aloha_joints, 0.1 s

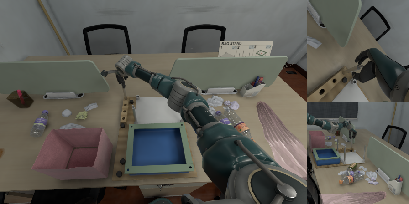R joints 68 19 -65 51 45 -56 29, 768 -108 926, 1 0 -100, 100 6 1, 34, tips 14 22 124, 24 71 126, 6 71 126, -10 41 66, -22 39 59. Torso joints 750. Base. Head -24 49. Camera 127 -35 1468, 60 -27 -76, -41 -91 0
[1.181, 0.329, -1.127, 0.885, 0.790, -0.971, 0.515, 0.35, 0.014, 0.022, 0.124, 0.024, 0.071, 0.126, 0.006, 0.071, 0.126, -0.010, 0.041, 0.066, -0.022, 0.039, 0.059, 0.750, 0.000, 0.000, 0.000, -0.419, 0.854]

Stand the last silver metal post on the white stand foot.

[1.182, 0.329, -1.127, 0.886, 0.788, -0.971, 0.516, 0.34, 0.015, 0.023, 0.124, 0.024, 0.070, 0.125, 0.006, 0.069, 0.126, -0.010, 0.041, 0.066, -0.021, 0.039, 0.059, 0.750, 0.000, 0.000, 0.000, -0.418, 0.854]
